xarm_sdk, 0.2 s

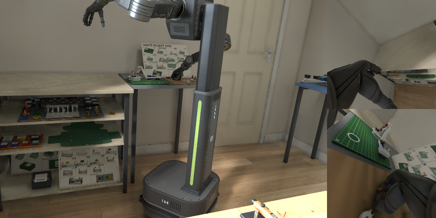R 318 -432 804, 5 -8 -100, 97 26 3, 3, tips 14 28 91, 15 51 92, 5 36 62, -8 34 56, -17 33 50. L 379 402 1195, 0 0 -100, -100 0 0, 81, tips 13 10 103, 18 -89 104, 3 -90 105, -11 -90 102, -24 -88 86. Base. Camera -635 1472 1205, 46 -84 -29, -86 -50 6
right.set_servo_cartesian([318.0, -432.0, 804.2, 178.1, 5.0, 104.8])
right.set_gripper_position(35)
right.move_thumb(14.2, 27.6, 90.8)
right.move_index(15.0, 50.8, 91.7)
right.move_middle(5.3, 36.4, 62.2)
right.move_ring(-8.1, 33.5, 55.6)
right.move_little(-17.4, 33.3, 49.8)
left.set_servo_cartesian([379.3, 401.5, 1195.5, 179.9, -0.1, -90.1])
left.set_gripper_position(850)
left.move_thumb(12.6, 10.4, 103.3)
left.move_index(17.7, -89.1, 104.2)
left.move_middle(3.3, -89.6, 105.2)
left.move_ring(-10.5, -90.1, 102.1)
left.move_little(-23.6, -87.9, 85.7)
base.move(0.0, 0.0, 0.0)

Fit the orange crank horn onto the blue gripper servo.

right.set_servo_cartesian([318.0, -432.1, 803.9, 178.1, 5.0, 104.8])
right.set_gripper_position(5)
right.move_thumb(14.2, 28.3, 90.8)
right.move_index(15.0, 45.8, 91.8)
right.move_middle(4.9, 36.5, 62.9)
right.move_ring(-8.2, 33.6, 54.9)
right.move_little(-17.7, 32.8, 49.7)
